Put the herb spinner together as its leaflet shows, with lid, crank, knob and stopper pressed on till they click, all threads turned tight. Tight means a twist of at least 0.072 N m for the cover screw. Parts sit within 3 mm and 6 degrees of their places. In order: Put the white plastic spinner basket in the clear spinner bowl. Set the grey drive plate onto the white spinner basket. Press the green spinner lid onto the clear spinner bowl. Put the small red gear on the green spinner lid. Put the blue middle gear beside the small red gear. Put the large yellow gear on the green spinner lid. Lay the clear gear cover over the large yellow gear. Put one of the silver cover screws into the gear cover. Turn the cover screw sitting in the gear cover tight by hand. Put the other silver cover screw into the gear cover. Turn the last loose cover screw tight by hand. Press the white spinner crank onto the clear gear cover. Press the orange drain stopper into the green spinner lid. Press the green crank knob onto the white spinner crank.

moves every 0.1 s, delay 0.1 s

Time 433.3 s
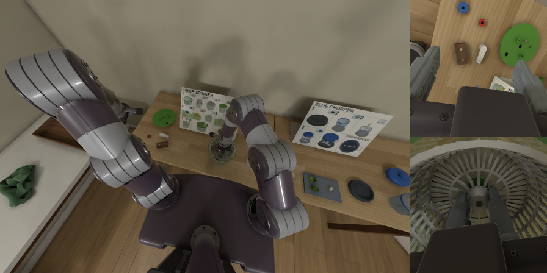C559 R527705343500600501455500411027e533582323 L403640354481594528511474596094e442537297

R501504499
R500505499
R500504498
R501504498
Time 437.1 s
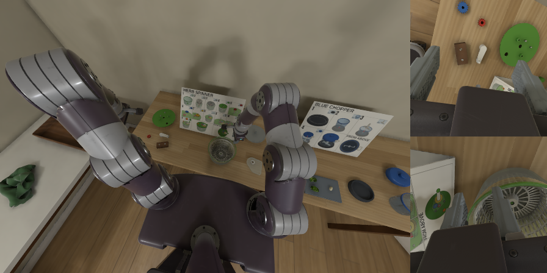C559 R549686358499599512510512401034e549568319 L403640354481594528511474596094e442537297

R542506525505470493500
R541507525504470492500
R541507524504470492500
R540507524503469492500
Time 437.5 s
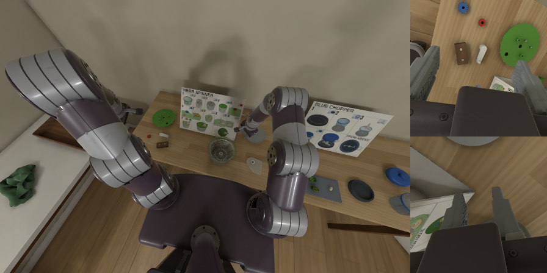C559 R567689369502598518554514417034e560574323 L403640354481594528511474596094e442537297

R540506524503469491500
R539506522502471490500
R538507522502471490500
R531512518501476492500
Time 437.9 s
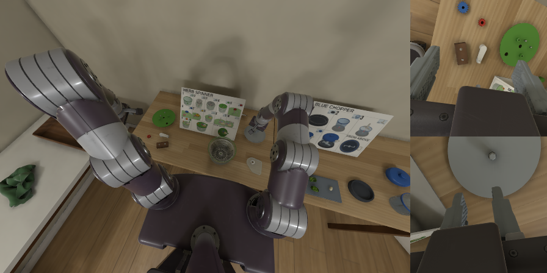C559 R584692380505597523587507451034e570582325 L403640354481594528511474596094e442537297

R522518512501484494500
R512521506501491496500
R505520502501496498500
R501513500
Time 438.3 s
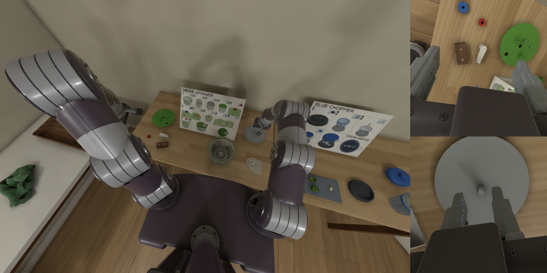C559 R592700385507597524596500471034e575592327 L403640354481594528511474596094e442537297

R500504499
hold
hold
hold
